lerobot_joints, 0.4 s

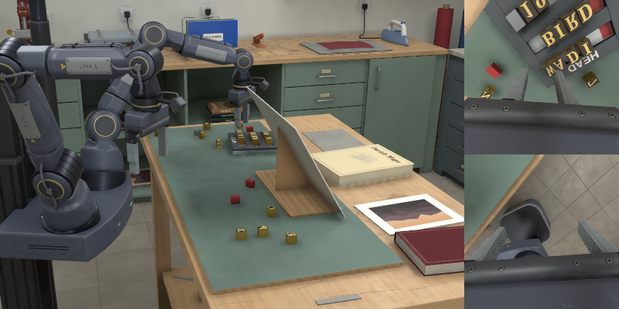R joints 1 -5 -4 90 -20 93 14, 341 -349 1094, -1 0 -100, -35 -94 0, 110. L joints 24 27 7 72 -23 75 -41, 498 428 942, 0 0 -100, -47 -88 0, 40. Torso joints 434. Base. Camera 636 -1588 1587, -8 93 -36, 100 9 0
{"right_j1.pos": 1.3, "right_j2.pos": -5.0, "right_j3.pos": -3.7, "right_j4.pos": 90.2, "right_j5.pos": -20.1, "right_j6.pos": 93.1, "right_j7.pos": 14.1, "right_grip.pos": 100, "left_j1.pos": 23.7, "left_j2.pos": 27.4, "left_j3.pos": 7.2, "left_j4.pos": 72.4, "left_j5.pos": -23.0, "left_j6.pos": 75.3, "left_j7.pos": -40.9, "left_grip.pos": 36, "t1.pos": 434.4, "forward.pos": 0.0, "left.pos": 0.0, "turn_left.pos": 0.0}

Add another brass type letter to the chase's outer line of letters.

{"right_j1.pos": 1.3, "right_j2.pos": -5.0, "right_j3.pos": -3.6, "right_j4.pos": 90.2, "right_j5.pos": -20.1, "right_j6.pos": 93.1, "right_j7.pos": 14.1, "right_grip.pos": 100, "left_j1.pos": 24.2, "left_j2.pos": 27.8, "left_j3.pos": 6.2, "left_j4.pos": 71.0, "left_j5.pos": -22.4, "left_j6.pos": 75.8, "left_j7.pos": -38.7, "left_grip.pos": 37, "t1.pos": 434.4, "forward.pos": 0.0, "left.pos": 0.0, "turn_left.pos": 0.0}
